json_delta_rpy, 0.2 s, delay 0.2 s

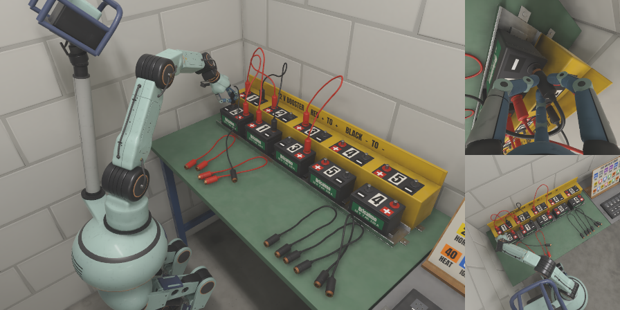R 602 255 148, 55 -1 -84, 84 1 55, 19, tips 0 -15 145, 16 8 145, -18 7 145. Base. Camera -265 -962 949, 46 65 -61, 79 -61 -5

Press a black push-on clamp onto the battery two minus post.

{"arm": {"position": {"x": 0.5, "y": -0.7, "z": -7.8}, "grip": 0.03, "index": {"index_x": -1.2, "index_y": -0.2, "index_z": -0.9}, "middle": {"middle_x": 0.7, "middle_y": 0.0, "middle_z": -0.9}}}
